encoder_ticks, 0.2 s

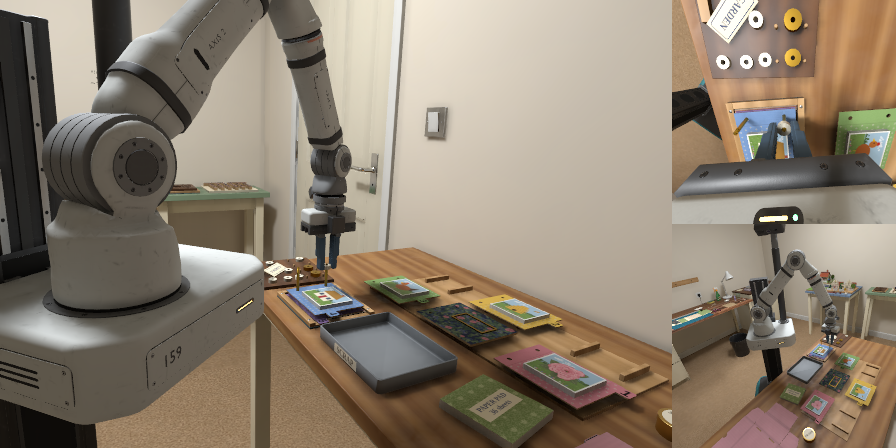R joints -76 36 117 1 26 117, 175 453 73, 0 0 -100, 67 74 0, 19. Torso joints 542. Base. Camera 477 -403 363, -31 93 -22, 94 32 4
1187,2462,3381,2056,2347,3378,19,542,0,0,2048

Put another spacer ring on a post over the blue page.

1187,2471,3381,2056,2338,3378,11,542,0,0,2048
